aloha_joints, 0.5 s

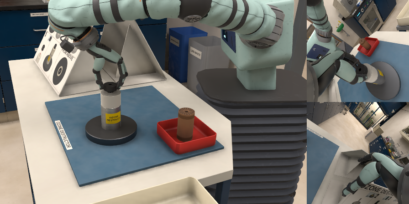R joints 132 41 -87 104 -122 96 -117, 468 31 1114, 0 0 -100, 100 0 0, 81, tips 13 -10 103, 18 89 104, 3 90 105. L joints 111 63 -112 61 -106 148 -38, 507 360 1008, 0 -1 -100, 99 14 0, 26, tips 14 -19 104, 18 -59 105, 3 -57 105. Torso joints 207. Base. Camera 456 1151 1341, -7 -90 -43, -100 6 3
[1.942, 1.095, -1.959, 1.059, -1.845, 2.583, -0.668, 0.33, 0.014, -0.019, 0.104, 0.018, -0.059, 0.105, 0.003, -0.057, 0.105, 2.309, 0.720, -1.523, 1.820, -2.131, 1.678, -2.034, 1.00, 0.013, -0.010, 0.103, 0.018, 0.089, 0.104, 0.003, 0.090, 0.105, 0.207, 0.000, 0.000, 0.000]

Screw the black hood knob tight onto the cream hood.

[2.144, 1.119, -2.108, 1.491, -2.088, 2.271, -1.217, 0.15, 0.014, -0.037, 0.099, 0.017, -0.044, 0.101, 0.004, -0.050, 0.103, 2.308, 0.720, -1.523, 1.820, -2.131, 1.677, -2.034, 1.00, 0.013, -0.010, 0.103, 0.018, 0.089, 0.104, 0.003, 0.090, 0.105, 0.207, 0.000, 0.000, -0.001]
